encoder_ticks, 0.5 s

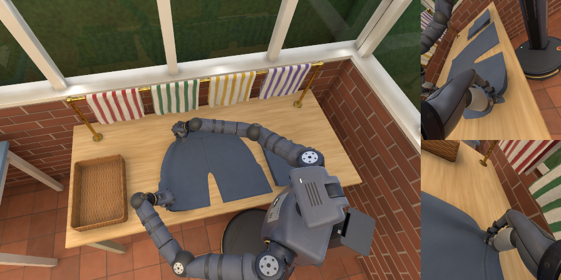R joints 63 23 -57 56 43 -56 24, 752 -201 45, 5 0 -100, 99 9 5, 0, tips 16 35 125, 21 50 126, 6 50 126, -13 47 121, -27 49 109. L joints 65 26 -55 58 96 -100 -94, 572 168 68, 0 0 -100, 54 84 0, 0, tips 16 -36 125, 22 -51 126, 9 -52 126, -13 -48 122, -27 -49 109. Torso joints 661. Base. Camera 270 354 1273, 22 -45 -87, -87 -49 3
2767,2313,1400,2686,2533,1415,2320,0,16,35,125,21,50,126,6,50,126,-13,47,121,-27,49,109,2784,2346,1417,2713,3138,910,980,0,16,-36,125,22,-51,126,9,-52,126,-13,-48,122,-27,-49,109,661,0,0,2048

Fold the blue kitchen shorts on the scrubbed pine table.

2758,2386,1420,2806,2560,1389,2302,0,20,75,105,19,28,115,5,38,120,-13,47,121,-28,49,109,2811,2371,1426,2852,3188,879,1099,0,20,-74,106,18,-28,115,5,-40,120,-12,-48,122,-28,-50,109,660,0,0,2048
